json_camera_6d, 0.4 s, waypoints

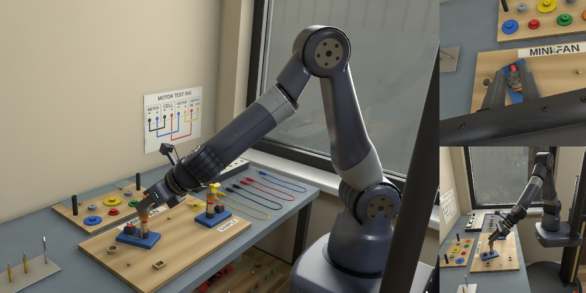R -189 144 948, -70 48 53, 46 -28 85, 23. Base. Camera 586, 6 -94 -33
{"arm": {"position": [-0.189, 0.144, 0.948], "rotation": [-0.550, -0.835, 0.025, 0.457, -0.276, 0.846], "gripper": 0.023}, "base": [0.000, 0.000, 0.000]}

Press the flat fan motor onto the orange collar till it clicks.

{"arm": {"position": [-0.189, 0.149, 0.950], "rotation": [-0.554, -0.832, 0.027, 0.457, -0.277, 0.845], "gripper": 0.001}, "base": [0.000, 0.000, 0.000]}
